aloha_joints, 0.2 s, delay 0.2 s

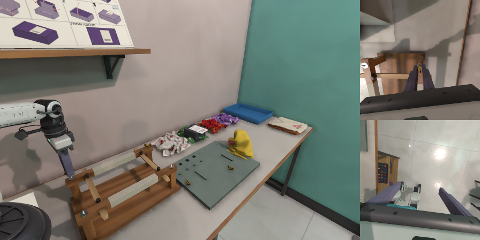R joints 135 32 -106 93 -52 98 -122, 416 -145 416, 0 0 -100, 0 -100 0, 128. L joints 65 117 -84 77 -75 77 146, 145 735 166, 0 0 -100, -13 99 0, 14. Torso joints 390. Base. Head 49 24. Camera 131 69 613, 60 69 -41, 75 -66 0
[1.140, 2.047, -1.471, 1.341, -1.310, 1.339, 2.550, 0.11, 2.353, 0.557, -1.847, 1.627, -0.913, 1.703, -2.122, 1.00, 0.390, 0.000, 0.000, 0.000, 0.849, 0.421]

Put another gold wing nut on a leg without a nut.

[1.140, 2.044, -1.482, 1.341, -1.308, 1.328, 2.551, 0.00, 2.353, 0.557, -1.847, 1.627, -0.913, 1.703, -2.122, 1.00, 0.390, 0.000, 0.000, 0.000, 0.849, 0.421]
